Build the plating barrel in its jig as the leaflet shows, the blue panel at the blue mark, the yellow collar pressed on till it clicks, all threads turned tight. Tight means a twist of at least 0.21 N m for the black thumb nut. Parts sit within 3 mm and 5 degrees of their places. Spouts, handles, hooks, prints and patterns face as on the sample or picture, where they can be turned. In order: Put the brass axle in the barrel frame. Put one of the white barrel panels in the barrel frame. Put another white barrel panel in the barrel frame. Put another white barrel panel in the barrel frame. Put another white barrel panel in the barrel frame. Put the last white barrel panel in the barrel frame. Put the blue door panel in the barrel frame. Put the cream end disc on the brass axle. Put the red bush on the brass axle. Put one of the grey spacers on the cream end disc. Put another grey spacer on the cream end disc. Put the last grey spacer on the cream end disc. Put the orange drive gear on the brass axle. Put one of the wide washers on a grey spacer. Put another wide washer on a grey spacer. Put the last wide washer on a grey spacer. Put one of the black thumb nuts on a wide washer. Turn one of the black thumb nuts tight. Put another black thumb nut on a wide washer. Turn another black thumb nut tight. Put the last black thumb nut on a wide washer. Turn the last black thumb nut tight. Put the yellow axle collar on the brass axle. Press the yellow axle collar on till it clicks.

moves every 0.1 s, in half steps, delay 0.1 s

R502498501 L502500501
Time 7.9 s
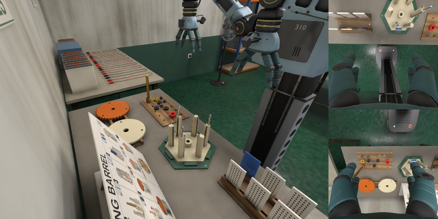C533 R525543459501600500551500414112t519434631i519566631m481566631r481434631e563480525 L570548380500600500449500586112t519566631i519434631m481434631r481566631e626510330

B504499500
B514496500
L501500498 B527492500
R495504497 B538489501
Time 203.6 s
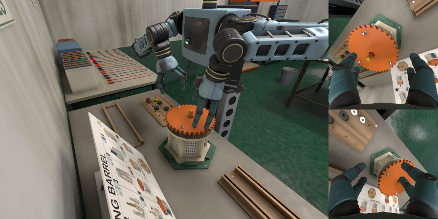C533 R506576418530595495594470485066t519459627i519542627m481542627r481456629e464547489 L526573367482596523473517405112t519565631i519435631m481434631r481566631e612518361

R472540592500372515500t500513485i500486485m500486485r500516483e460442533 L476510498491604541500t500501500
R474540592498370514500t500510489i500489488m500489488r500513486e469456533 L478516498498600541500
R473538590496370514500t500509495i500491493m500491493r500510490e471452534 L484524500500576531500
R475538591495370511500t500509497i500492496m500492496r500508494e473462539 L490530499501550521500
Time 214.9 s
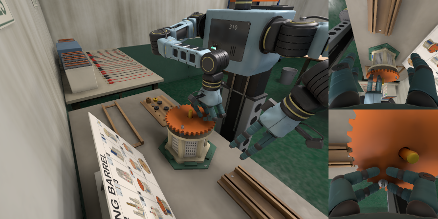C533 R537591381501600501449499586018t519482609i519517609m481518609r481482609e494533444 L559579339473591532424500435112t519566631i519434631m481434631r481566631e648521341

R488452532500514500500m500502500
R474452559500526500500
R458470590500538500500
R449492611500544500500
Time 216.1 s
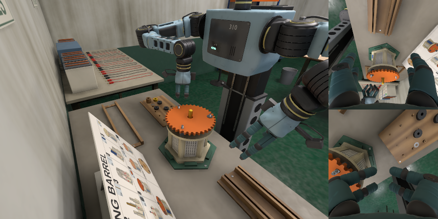C533 R516593427500600499521501598021t519481609i519519609m481519609r481481609e474535492 L559579339473591532424500435112t519566631i519434631m481434631r481566631e648521341

R465560619502564499500
R474570615502562501500
R488582604502558501500
R501592591502552501500
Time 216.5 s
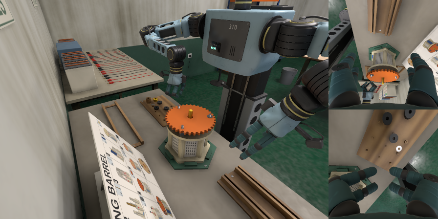C533 R511605446501600499554500584021t519481609i519519609m481519609r481481609e478538515 L559579339473591532424500435112t519566631i519434631m481434631r481566631e648521341

R513600569502540501500
R521600547500528500500
R520584526500516500500
R512564511
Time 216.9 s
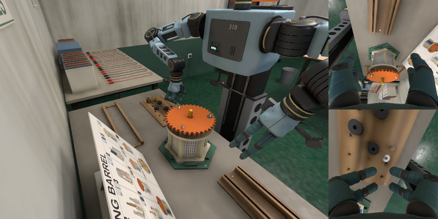C533 R513621455501600500570500572021t519481609i519519609m481519609r481481609e483544522 L559579339473591532424500435112t519566631i519434631m481434631r481566631e648521341

R505536505
hold
R501504502
hold
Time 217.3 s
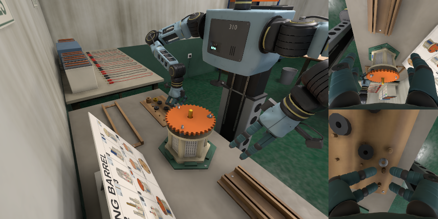C533 R514625456500600500570500571021t519481609i519519609m481519609r481481609e484546522 L559579339473591532424500435112t519566631i519434631m481434631r481566631e648521341

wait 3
R500500500
hold
R500500500
hold
hold
R501516502499500502500
R501532502
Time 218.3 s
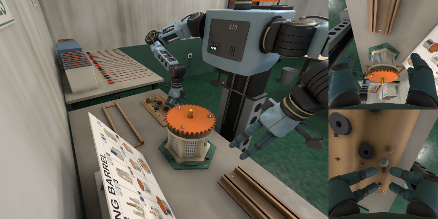C533 R514626456500600500570500571021t519481609i519519609m481519609r481481609e483546521 L559579339473591532424500435112t519566631i519434631m481434631r481566631e648521341

R501542502
R499542502
R499530502
hold
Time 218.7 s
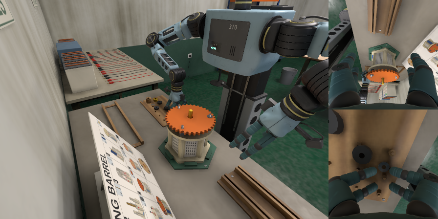C533 R514633456500600500570500571021t519481609i519519609m481519609r481481609e484549520 L559579339473591532424500435112t519566631i519434631m481434631r481566631e648521341

hold
R501504502
hold
Ri500501501
Rt500505500i500496500m500496500r500505500
hold
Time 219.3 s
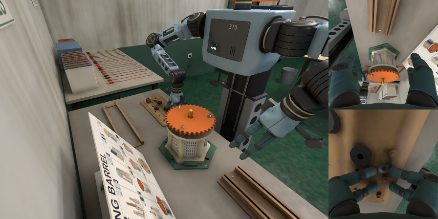C533 R514633456500600500570501571020t519482609i519518609m481518609r481482609e484549520 L559579339473591532424500435112t519566631i519434631m481434631r481566631e648521341

Rt500505500m500496500r500505500
Rt500505501i500496501m500496501r500505501
Rt500504501i500496501m500496501r500504501
Rt500500501i500496501m500496501r500505501
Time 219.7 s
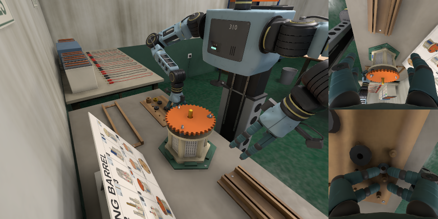C533 R514633455499600500570501571011t519487609i519514609m481514609r481487609e484550520 L559579339473591532424500435112t519566631i519434631m481434631r481566631e648521341

Rt500499500i500501500m500495500r500505500
Ri500501500m500495500r500505500
Ri500501500m500495500r500505500
Rm500495500
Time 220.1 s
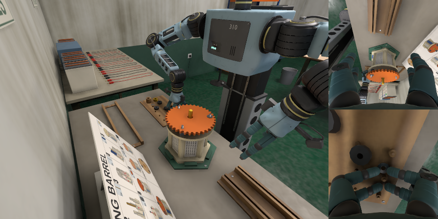C533 R514633455499600500570501571011t519487609i519514608m481508609r481493609e484550520 L559579339473591532424500435112t519566631i519434631m481434631r481566631e648521341

Rt500501500i500498500m500499499r500501499
Rt500503498i500496498m500497497r500503497
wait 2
R501482502t500503499e494488498
R501458502500500500500
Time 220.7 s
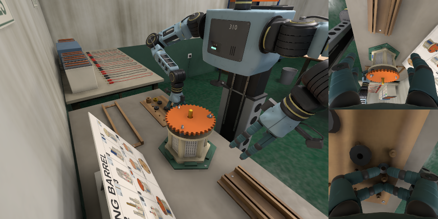C533 R514633456500600500570500571010t519488608i519514608m481507608r481494608e484549520 L559579339473591532424500435112t519566631i519434631m481434631r481566631e648521341

R499422502
R496396499
R476390488500504500500
R453396473500510500500
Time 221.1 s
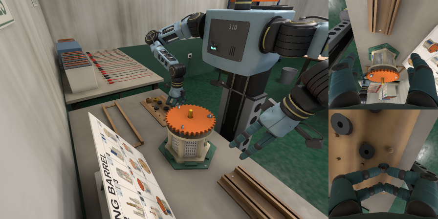C533 R513620455499600499570501571010t519488609i519514608m481507608r481494608e483543522 L559579339473591532424500435112t519566631i519434631m481434631r481566631e648521341

R426408458502516501500
R414418443502522501500
R417426423500530500500e471472445
R434430404500536500500e465476419
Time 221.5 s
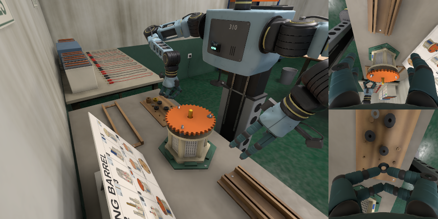C533 R502605448499600500577500564010t519488609i519514608m481507608r481494608e479537518 L559579339473591532424500435112t519566631i519434631m481434631r481566631e648521341

R461436387498542499500
R485442376500544500500
R502450371498546499500
R516456368498546501500
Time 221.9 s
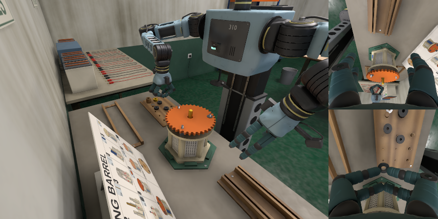C533 R495595429500600501590500544010t519488609i519514608m481507608r481494608e474536499 L559579339473591532424500435112t519566631i519434631m481434631r481566631e648521341

R526460368498544501500
R532464368498544501500
R538466369498542501500
R540468370498542499500
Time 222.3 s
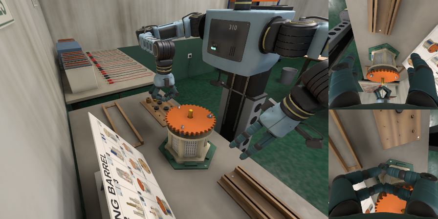C533 R498589407500600501598500520010t519488609i519514608m481507608r481494608e476535476 L559579339473591532424500435112t519566631i519434631m481434631r481566631e648521341

R542470370498540501500
R542470370498538501500
R544472371496536501500
R542476370496534501500
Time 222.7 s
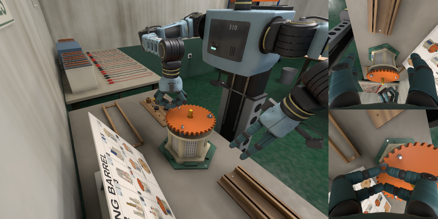C533 R506583382500600502600500495010t519488609i519514608m481507608r481494608e485532455 L559579339473591532424500435112t519566631i519434631m481434631r481566631e648521341

R540494378496534501500
R534514391498530501500
R523532425498522501500
R512538460
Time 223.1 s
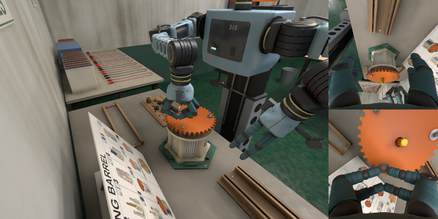C533 R511583364501600502598500479010t519488609i519514608m481507608r481494608e500530438 L559579339473591532424500435112t519566631i519434631m481434631r481566631e648521341

R504530486495506503500
hold
hold
R499502502
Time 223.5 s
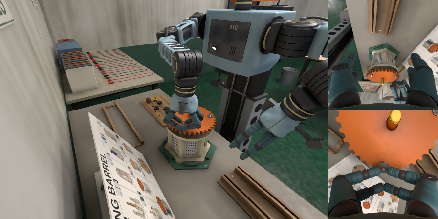C533 R512588361500600500597500475010t519488609i519514608m481507608r481494608e502532437 L559579339473591532424500435112t519566631i519434631m481434631r481566631e648521341

R501500502500500500500
hold
hold
R499500504
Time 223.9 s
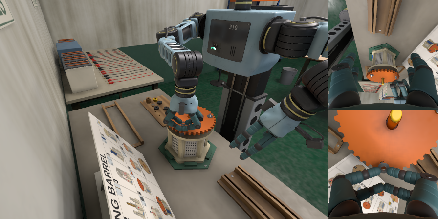C533 R512588361500600500597500475010t519488609i519514608m481507608r481494608e502532437 L559579339473591532424500435112t519566631i519434631m481434631r481566631e648521341

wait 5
R501498504
hold
R500498506
R501498504
hold
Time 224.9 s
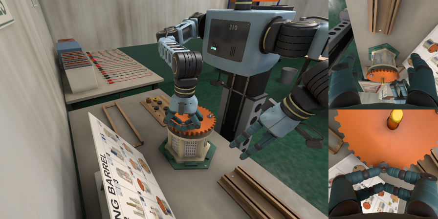C533 R512588361500600500597500475010t519488609i519514608m481507608r481494608e502532437 L559579339473591532424500435112t519566631i519434631m481434631r481566631e648521341

hold
R499502504499500502500
R497508503501500504500
R497514503
R497516503
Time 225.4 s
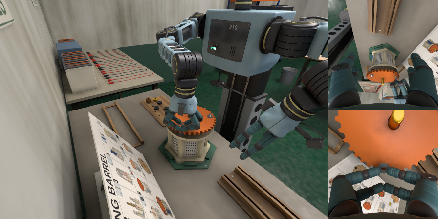C533 R512589361498600501597502475010t519488609i519514608m481507608r481494608e502532437 L559579339473591532424500435112t519566631i519434631m481434631r481566631e648521341

R499516504499500502500
R499516504
hold
hold
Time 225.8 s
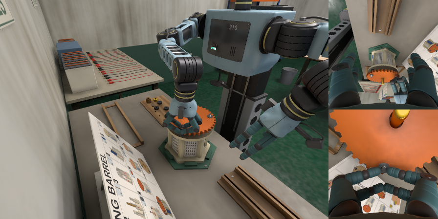C533 R511592361497600501597503475010t519488609i519514608m481507608r481494608e503533437 L559579339473591532424500435112t519566631i519434631m481434631r481566631e648521341

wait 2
Rt500501499i500498499m500499499r500502499
Rt500499500i500499500m500500501r500500501
Rt500498500i500502500m500502500r500498500
R501496502t500495500i500505500m500504500r500495500
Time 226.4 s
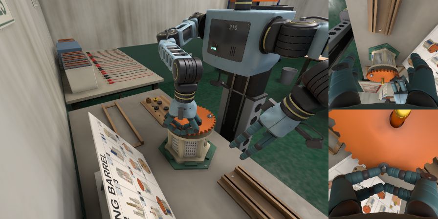C533 R511592361497600501597503475010t519487609i519514609m481507609r481494609e503534437 L559579339473591532424500435112t519566631i519434631m481434631r481566631e648521341

R501480504t500494500i500508500m500510499r500488499
R500460508500498500500i500504500m500510500r500489500
R495436528500492500500
R486426552500484500500m500504501
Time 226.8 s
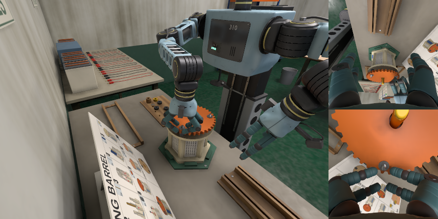C533 R511588361497600501597503475022t519482609i519520609m481516608r481484609e501531438 L559579339473591532424500435112t519566631i519434631m481434631r481566631e648521341

R477440587501476498500
R468466616501470498500
R464494633501466498500
R462514639502466499500
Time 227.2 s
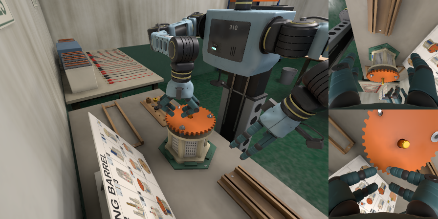C533 R507580378498600499600502491022t519481609i519520609m481518609r481481609e487530452 L559579339473591532424500435112t519566631i519434631m481434631r481566631e648521341

R464530637502466499500
R465538636502468499500
R465544636502468499500
R465548636502468499500
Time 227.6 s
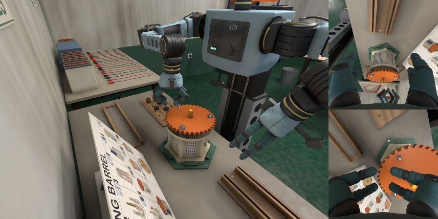C533 R501584397498600498600502507022t519481609i519520609m481518609r481481609e476534473 L559579339473591532424500435112t519566631i519434631m481434631r481566631e648521341

R465548636504468499500
R465548634504468499500
R464548633502468499500
R465550634502468499500
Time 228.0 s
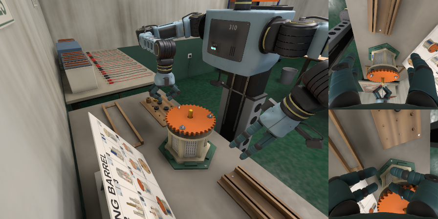C533 R496592419498600499597502525022t519481609i519520609m481519609r481481609e474536495 L559579339473591532424500435112t519566631i519434631m481434631r481566631e648521341

R464550633502470499500
R466550632502470499500
R465550629502472499500
R467554628502472501500
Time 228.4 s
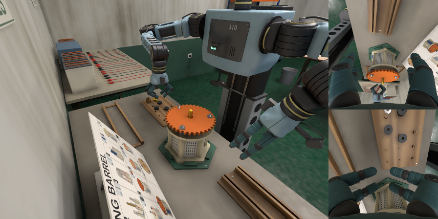C533 R490600440500600499591501542022t519481609i519520609m481519609r481481609e479536518 L559579339473591532424500435112t519566631i519434631m481434631r481566631e648521341

R468562624502474501500
R470572616502474501500
R474584599502476501500
R479590579502480501500
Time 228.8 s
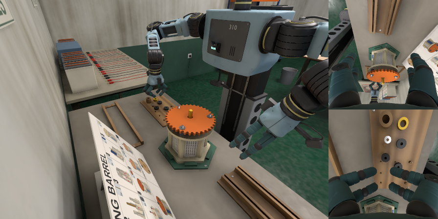C533 R484611460500600499583500555022t519481609i519520609m481519609r481481609e488534535 L559579339473591532424500435112t519566631i519434631m481434631r481566631e648521341

R487582550502486501500
R493564525
R500540508
hold
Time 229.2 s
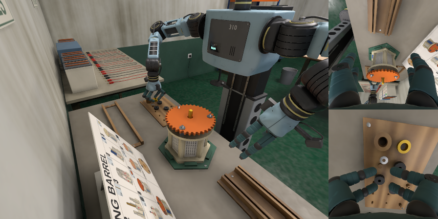C533 R482625468500600500579500562022t519481609i519520609m481519609r481481609e490536536 L559579339473591532424500435112t519566631i519434631m481434631r481566631e648521341

hold
hold
hold
hold
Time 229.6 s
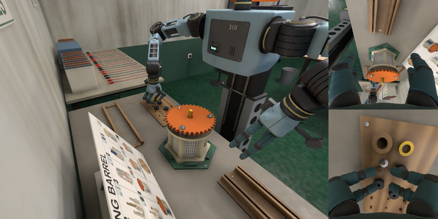C533 R482625468500600500579500562022t519481609i519520609m481519609r481481609e490536536 L559579339473591532424500435112t519566631i519434631m481434631r481566631e648521341

hold
R500500500
hold
R500500500
R500498500
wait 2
R499516502
R499532502498498499500
R499544502e491510485
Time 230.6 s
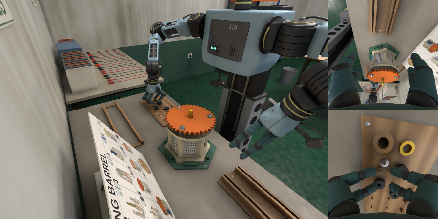C533 R482627468500600500579500562022t519481609i519520609m481519609r481481609e489537535 L559579339473591532424500435112t519566631i519434631m481434631r481566631e648521341

R499542502
R499530502
hold
Ri500500501
